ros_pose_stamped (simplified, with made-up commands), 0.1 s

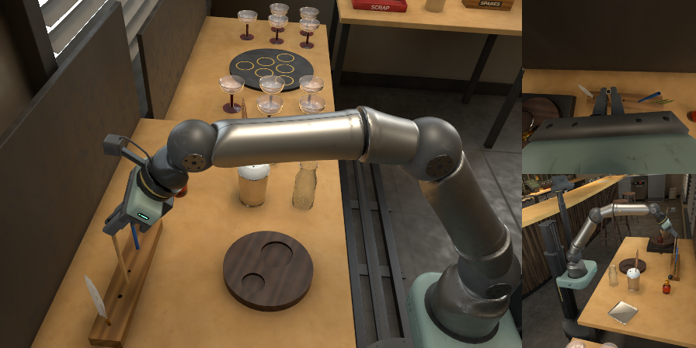R 763 101 1087, 65 9 -76, 13 -99 0, 7. Base. Camera 504 571 1653, 2 -74 -67, -100 -7 4
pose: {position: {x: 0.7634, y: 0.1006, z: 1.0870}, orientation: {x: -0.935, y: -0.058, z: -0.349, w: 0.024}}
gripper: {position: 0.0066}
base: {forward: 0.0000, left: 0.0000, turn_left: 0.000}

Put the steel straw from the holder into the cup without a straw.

pose: {position: {x: 0.7292, y: 0.0694, z: 1.1010}, orientation: {x: -0.936, y: -0.026, z: -0.350, w: 0.012}}
gripper: {position: 0.0057}
base: {forward: 0.0000, left: -0.0002, turn_left: 0.000}
